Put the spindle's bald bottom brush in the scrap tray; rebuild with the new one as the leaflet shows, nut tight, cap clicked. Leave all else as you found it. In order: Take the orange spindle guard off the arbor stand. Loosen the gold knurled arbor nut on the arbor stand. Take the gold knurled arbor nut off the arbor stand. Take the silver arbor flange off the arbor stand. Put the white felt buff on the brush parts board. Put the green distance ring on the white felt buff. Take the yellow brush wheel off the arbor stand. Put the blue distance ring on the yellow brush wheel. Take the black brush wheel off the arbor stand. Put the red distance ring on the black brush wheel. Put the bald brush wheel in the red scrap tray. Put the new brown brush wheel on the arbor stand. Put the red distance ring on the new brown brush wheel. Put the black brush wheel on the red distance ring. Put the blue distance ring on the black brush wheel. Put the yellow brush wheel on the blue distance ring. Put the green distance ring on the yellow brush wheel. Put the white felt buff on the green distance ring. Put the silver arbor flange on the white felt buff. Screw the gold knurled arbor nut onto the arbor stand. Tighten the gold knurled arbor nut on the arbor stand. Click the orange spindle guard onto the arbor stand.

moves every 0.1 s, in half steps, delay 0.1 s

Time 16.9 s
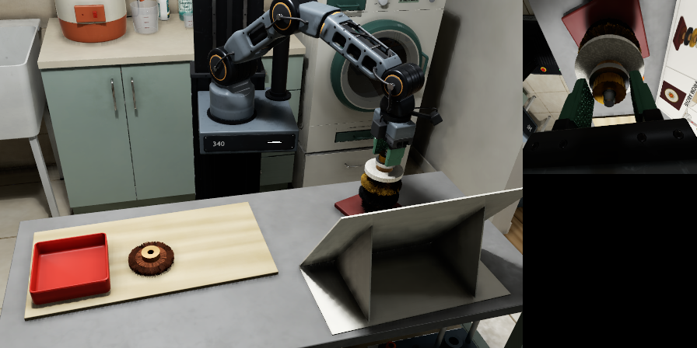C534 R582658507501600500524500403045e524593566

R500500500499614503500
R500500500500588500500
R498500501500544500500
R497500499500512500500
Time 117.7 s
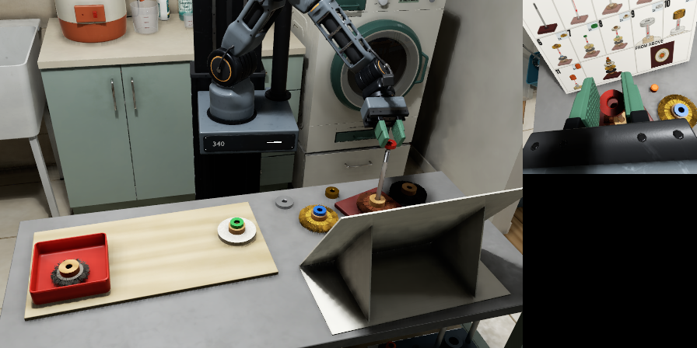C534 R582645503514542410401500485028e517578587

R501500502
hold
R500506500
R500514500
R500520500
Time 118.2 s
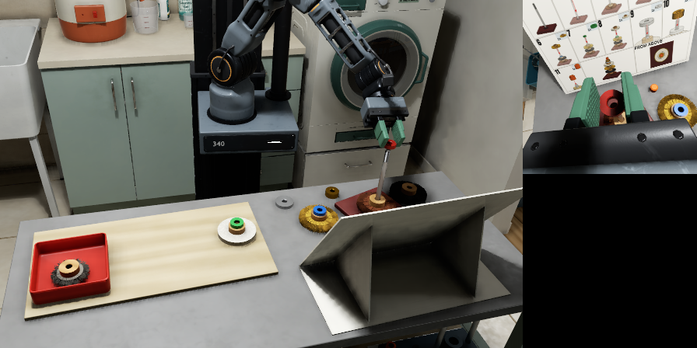C534 R582645503514542410401500485028e517578586

R500526500
R500552500
R500584500
R500600500
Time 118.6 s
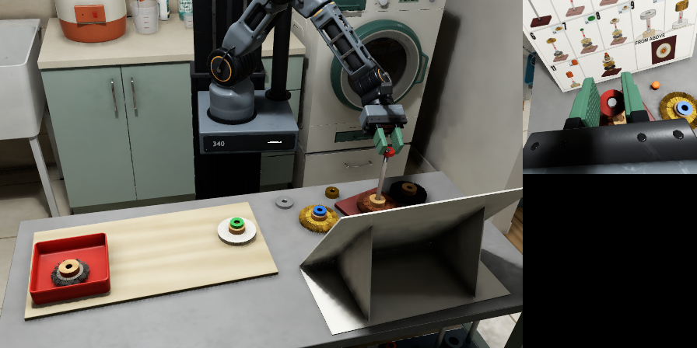C534 R582652503514542410401500485028e520580584

R501602502
R500602500
R500594500
R500568500
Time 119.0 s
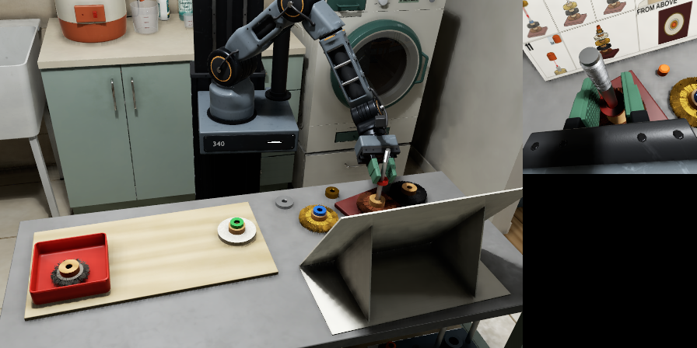C534 R583674503514542410401500485028e530590578

R501540502
R498516501
R498504501
R500500500502500499500
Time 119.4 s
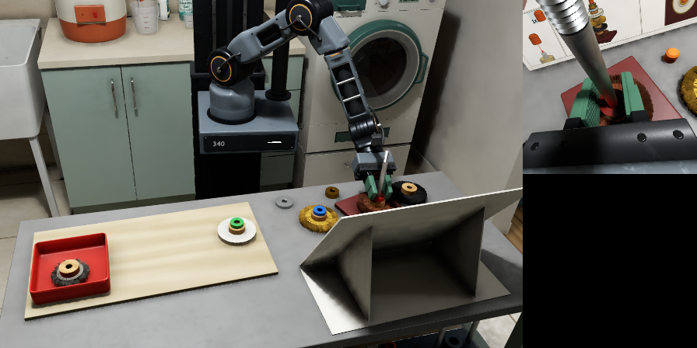C534 R583684503514542410401500485028e534595575

hold
hold
R500500500500500500531
hold
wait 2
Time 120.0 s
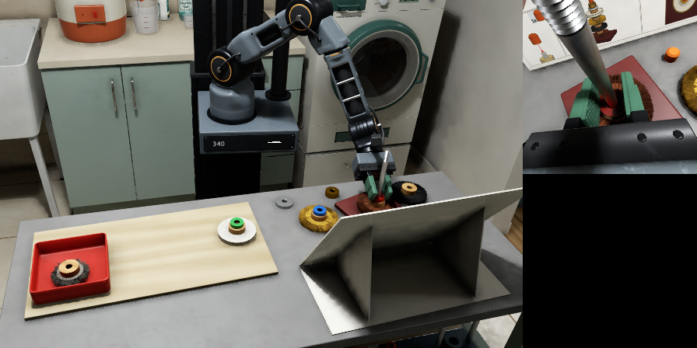C534 R583684503514542411401500485028e534595575

hold
hold
hold
hold
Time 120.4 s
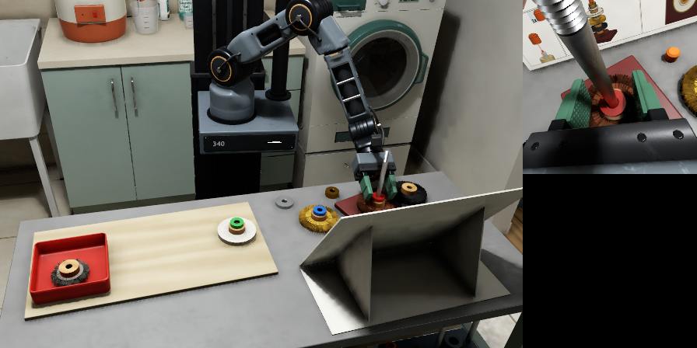C534 R583684503514542411401500485056e534595575

R499496503
R495476518
R495456540
R501456568500498500500
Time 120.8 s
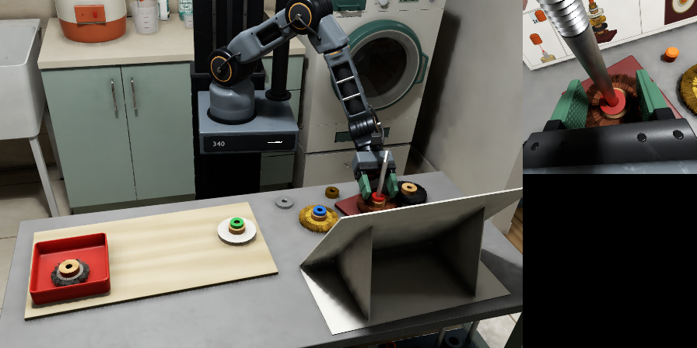C534 R582682504514543411401500485059e533594576

R514470591500496500500
R541486591498494501500
R569500580498490501500
R588520556500482500500
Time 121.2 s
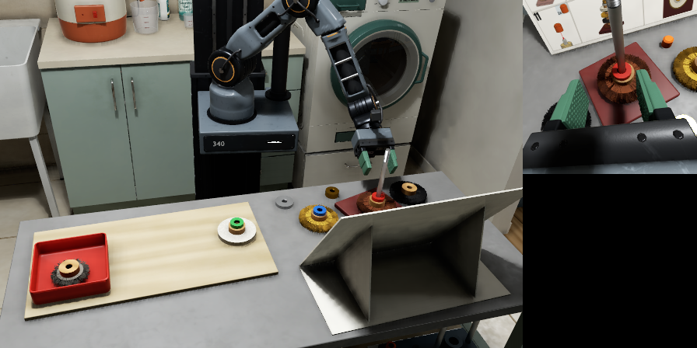C534 R586675521517542411402500482059e532587587

R593536533502476499500
R584542509500476500500
R569540496500478500500
R539526493500486500500
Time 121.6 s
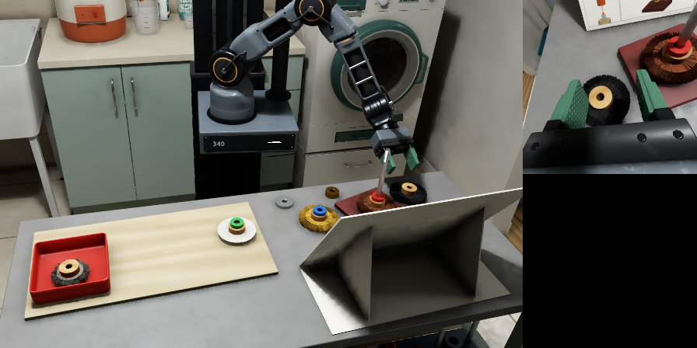C534 R604682530529542414405500468059e540595589

hold
hold
R500500500
R501504497
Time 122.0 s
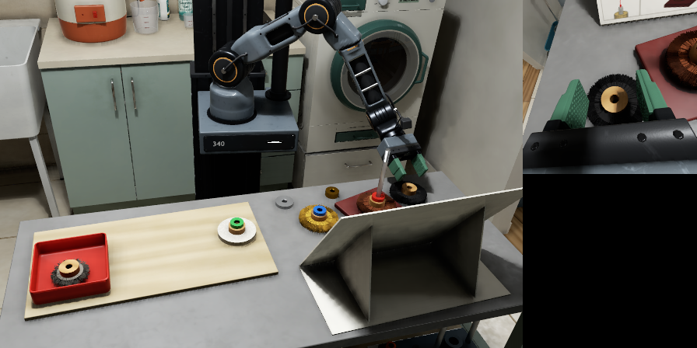C534 R609685529534542416407500462059e543598588

R505516491
R506530484
R505538487
R503534492
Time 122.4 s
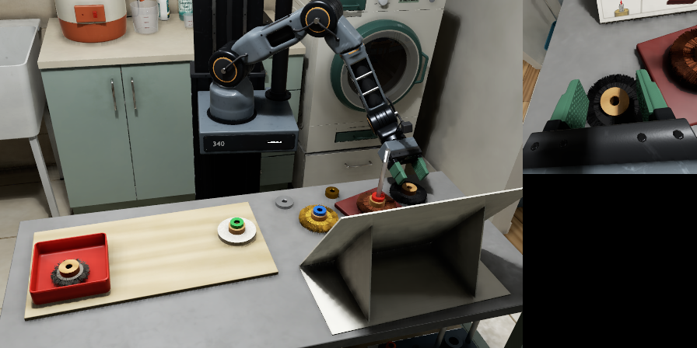C534 R610688527534542416407500462059e544601587

R501520497
R499508498
hold
hold
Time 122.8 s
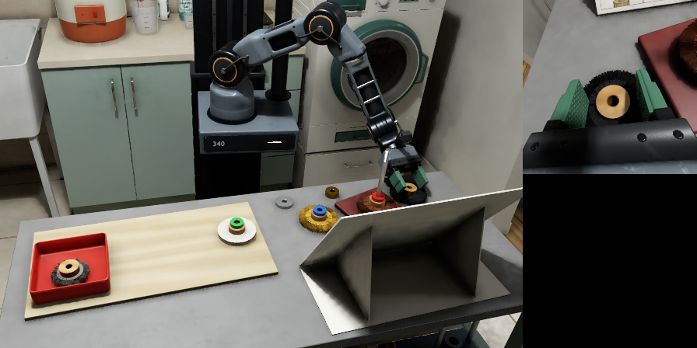C534 R611693526534542416407500462059e546604585

R500500500500498500460
R500498500500500500460
R500498500500500500460
R500500500500500500460
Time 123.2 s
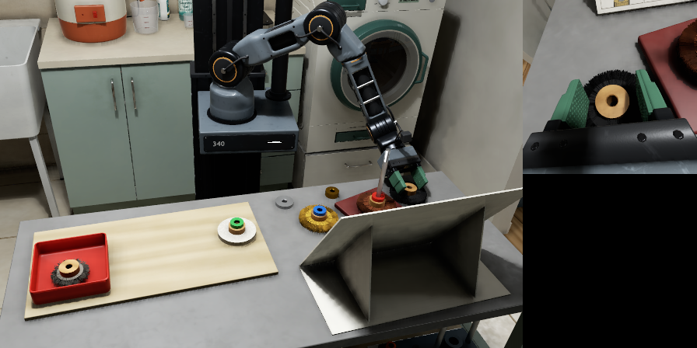C534 R610693526535542416408500462054e546604585

R500500500500500500460
R500500500500500500463
R500494500
R500468500
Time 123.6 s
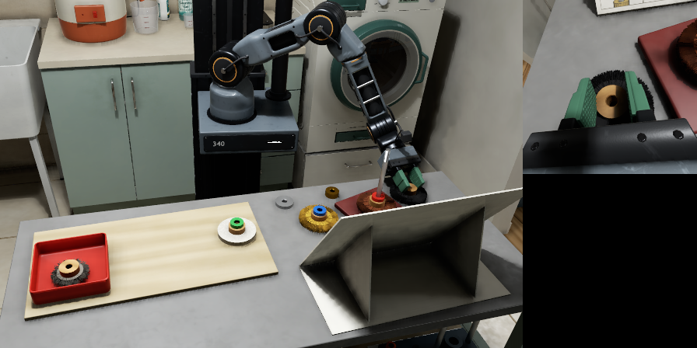C534 R610693526535542416408500462036e546604585

R497436499500502500500
R493410494502506499500
R489396490500510500500
R484390485500512500500
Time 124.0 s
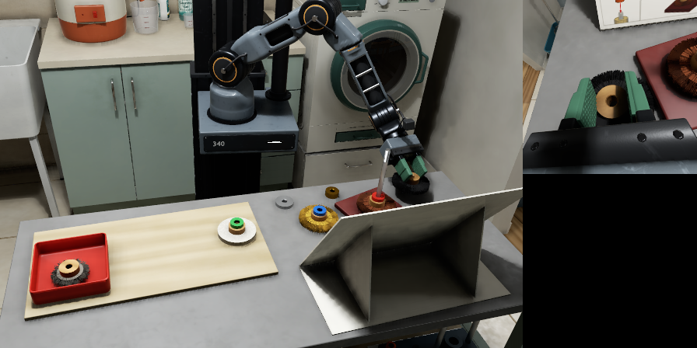C534 R610681526533542416407500463036e541597587

R482388484500514500500
R479388483500516500500
R478392482500516500500
R464404471500514500500
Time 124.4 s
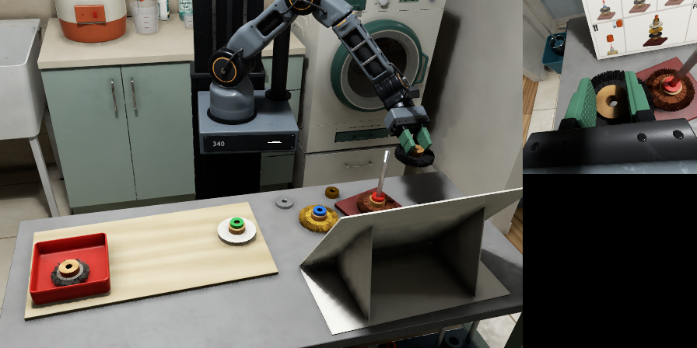C534 R606658523525542413404500473036e531585590

R446420457500514500500
R428452441498510501500
R420482434498508501500
R424500438500506500500
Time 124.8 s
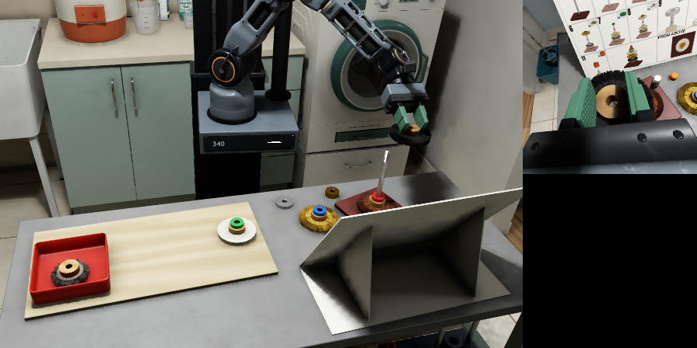C534 R595641514517542411402500482036e521579590

R439504451
R465504472500502500500
hold
hold
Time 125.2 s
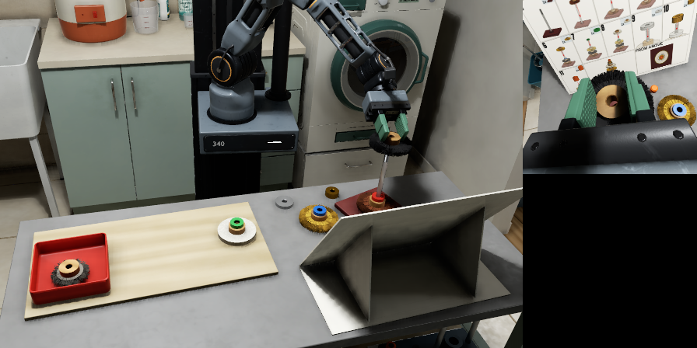C534 R582641503514542411401500484036e516577588

hold
R498506501
R498512501
R500518500
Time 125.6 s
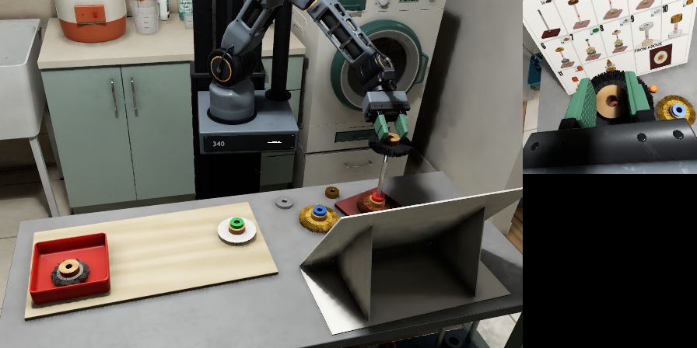C534 R582642503514542410401500485036e516577588

R500524500
R500550500
R500578500
R500594500
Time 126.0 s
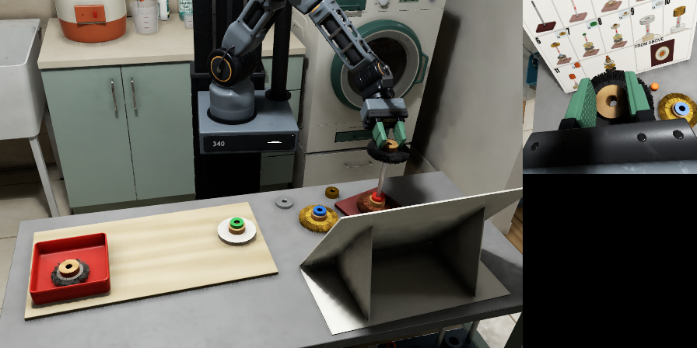C534 R582648503514542410401500485036e518579586

R498596501
R499594503
R501588502
R500564500
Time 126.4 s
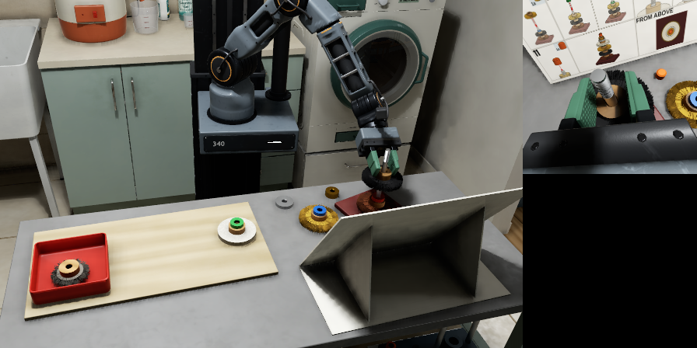C534 R582669503514542410401500485036e527587580

R500538500
R498514501
hold
hold
